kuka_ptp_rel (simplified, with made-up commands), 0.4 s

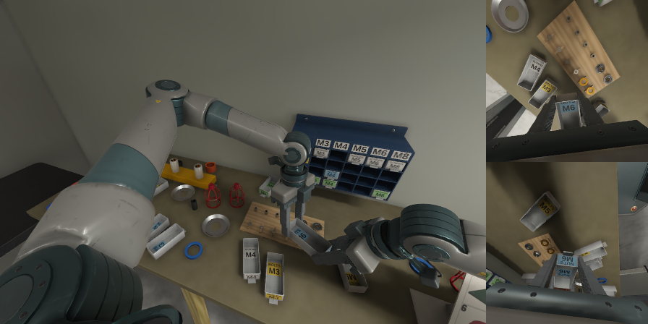R joints 84 26 -89 123 -107 64 -158, 489 69 139, 11 49 -87, -98 22 0, 51. L joints 105 44 -111 120 98 -68 -30, 512 173 138, -3 -14 -99, 98 -21 1, 51. Torso joints 735. Base. Head 38 34. Camera 126 56 629, 65 52 -56, 62 -78 0

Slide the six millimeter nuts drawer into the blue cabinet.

R: GRIP(40.0)
L: PTP_REL {A1 0.10, A2 0.05, A3 0.15, A4 -0.17, A5 0.52, A6 -0.24, A7 -0.45}
L: GRIP(68.0)
